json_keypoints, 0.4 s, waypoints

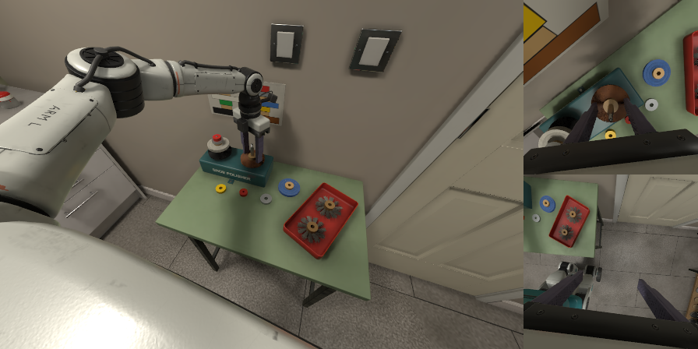R 320 -312 373, 0 0 -100, 0 -100 0, 128. L 596 252 108, 0 0 -100, -41 -91 0, 61. Base. Head 22 48. Camera 143 30 546, 62 25 -74, 38 -93 0
{"right": {"points": [319.8, -312.1, 493.2, 319.8, -238.0, 373.2, 319.9, -386.0, 373.2]}, "left": {"points": [595.7, 252.2, 227.8, 578.8, 215.4, 107.8, 612.3, 289.5, 107.9]}, "base": [0.0, 0.0, 0.000], "head": [0.387, 0.831]}

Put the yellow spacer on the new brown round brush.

{"left": {"points": [588.7, 256.3, 305.2, 578.1, 217.3, 185.1, 600.0, 295.6, 185.3]}, "base": [-0.2, 0.0, 0.000]}
